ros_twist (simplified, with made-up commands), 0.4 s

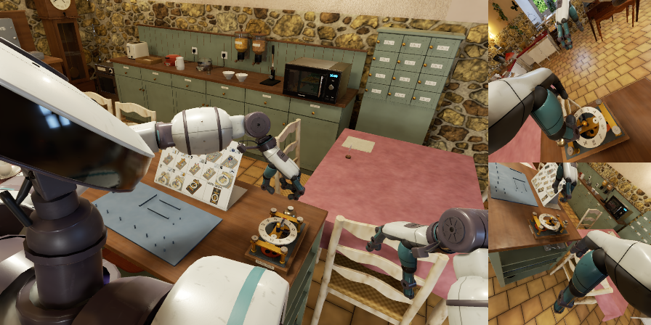R 495 -456 251, 0 0 -100, 87 50 -1, 119, tips 21 -14 152, 30 130 154, 6 130 155. L 695 -139 249, 0 0 -100, 15 99 0, 28, tips 24 -25 133, 25 -92 135, 9 -54 93. Base. Camera -108 -245 837, 83 25 -50, 30 -95 3

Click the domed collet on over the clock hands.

finished: true
